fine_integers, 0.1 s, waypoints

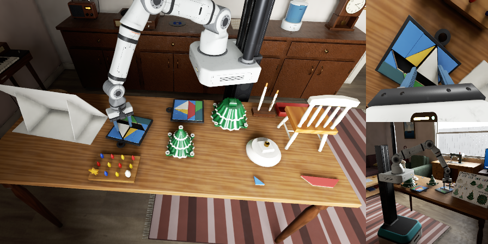R 570 285 42, 0 0 -100, 94 33 0, 54. Base. Camera 426 1018 774, -14 -69 -71, -98 19 2
56989,28484,4152,18182,25587,-47,5437,0,0,0

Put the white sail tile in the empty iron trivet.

56926,28660,3818,18338,25571,16,4437,13,1,-2
